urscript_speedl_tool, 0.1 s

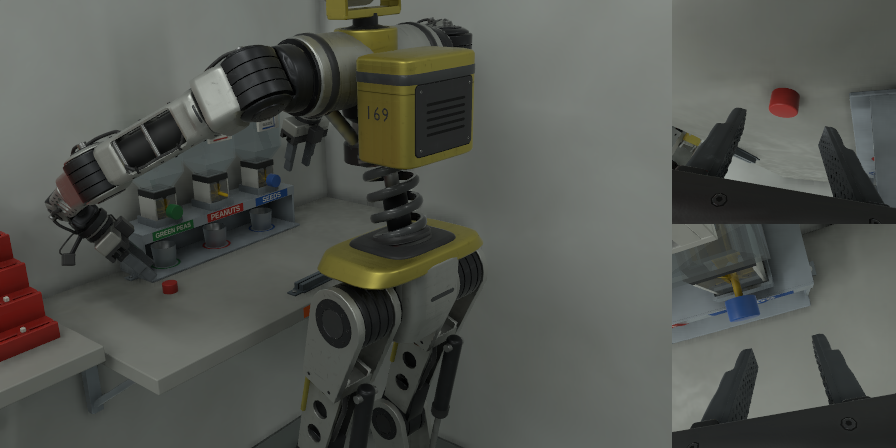R -109 426 1715, -26 93 25, 69 0 72, 48. L -405 551 1379, 61 76 20, -31 -1 95, 64. Base. Camera 610, -1 32 95, 100 4 0

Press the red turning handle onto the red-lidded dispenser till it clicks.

speedl(in_tool([0.000, 0.000, 0.000, 0.00, 0.00, 0.00]), a=5) # right
rq_move(144) # right
speedl(in_tool([0.003, 0.004, 0.102, 0.00, 0.00, 0.00]), a=5) # left
rq_move(126) # left
set_base([0.000, 0.000, 0.00])
